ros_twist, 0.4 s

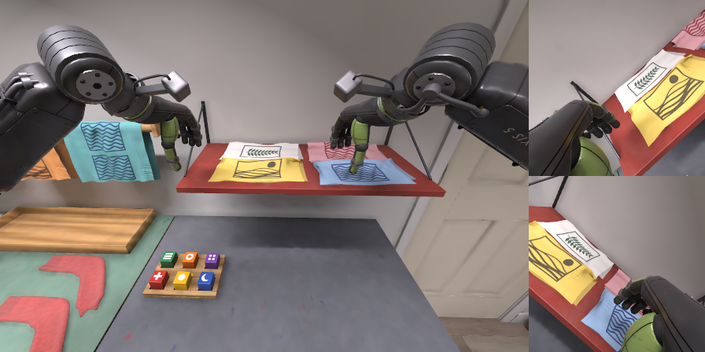R 523 -151 453, 20 4 -98, 97 17 20, 70, tips 15 4 125, 21 89 125, 4 90 125, -12 90 122, -27 90 109. L 522 184 453, 21 -4 -98, -96 17 -21, 71, tips 15 -4 124, 21 -90 125, 4 -90 125, -12 -90 121, -28 -91 109. Base. Head 2 30. Camera 114 3 634, 86 3 -50, 4 -100 0

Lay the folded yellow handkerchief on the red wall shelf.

right_twist: {linear: {x: -0.084, y: -0.066, z: 0.006}, angular: {x: -0.01, y: -0.01, z: -0.03}}
right_gripper: {position: 0.086}
right_thumb: {thumb_x: 0.000, thumb_y: -0.016, thumb_z: 0.000}
right_index: {index_x: 0.000, index_y: 0.018, index_z: 0.000}
right_middle: {middle_x: 0.000, middle_y: 0.016, middle_z: 0.000}
right_ring: {ring_x: 0.000, ring_y: 0.016, ring_z: 0.000}
right_little: {little_x: -0.001, little_y: 0.016, little_z: -0.008}
left_twist: {linear: {x: -0.084, y: 0.035, z: 0.007}, angular: {x: 0.00, y: 0.00, z: 0.03}}
left_gripper: {position: 0.085}
left_thumb: {thumb_x: 0.000, thumb_y: 0.015, thumb_z: 0.000}
left_index: {index_x: 0.000, index_y: -0.016, index_z: 0.000}
left_middle: {middle_x: 0.000, middle_y: -0.015, middle_z: 0.000}
left_ring: {ring_x: 0.000, ring_y: -0.016, ring_z: 0.000}
left_little: {little_x: 0.001, little_y: -0.012, little_z: -0.006}
cmd_vel: {linear: {x: 0.000, y: 0.000}, angular: {z: 0.000}}
head: {pan: 0.00, tilt: 0.00}
